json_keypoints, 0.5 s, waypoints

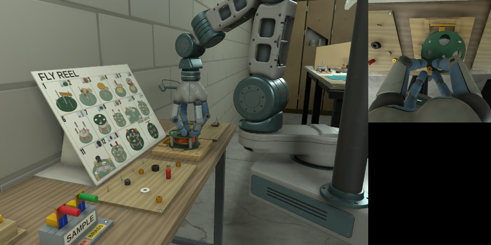R 404 163 76, 0 0 -100, -26 -97 0, 24, tips 0 -21 157, 21 0 157, 0 22 158, -21 0 158. Base. Camera -233 713 317, 75 -62 -25, -64 -77 -1
{"arm": {"points": [403.5, 163.5, 196.2, 409.6, 184.7, 76.2, 398.2, 142.0, 76.2], "thumb": [0.0, -21.5, 157.4], "index": [21.4, 0.0, 157.2], "middle": [0.0, 21.7, 157.7], "ring": [-21.2, 0.0, 157.6]}, "base": [0.0, 0.0, 0.000]}

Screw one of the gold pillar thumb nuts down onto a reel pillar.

{"arm": {"points": [404.6, 163.5, 196.1, 388.1, 178.9, 76.2, 420.1, 148.4, 76.0], "thumb": [0.0, -21.7, 157.4], "index": [21.3, 0.0, 157.0], "middle": [0.0, 22.5, 157.8], "ring": [-21.6, 0.0, 157.6]}}
